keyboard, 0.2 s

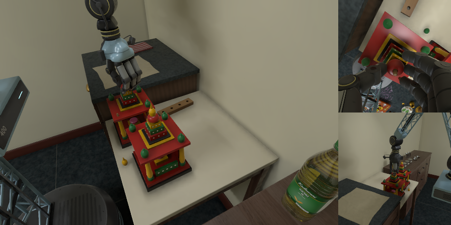R -201 356 627, 1 100 -1, 82 -1 -57, 30, tips 0 -26 175, 30 23 177, 0 28 178, -30 22 177. Base. Camera 1364, -4 63 77, 100 7 0

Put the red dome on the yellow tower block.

> x3 thumb 0 -2 1 middle 0 4 1
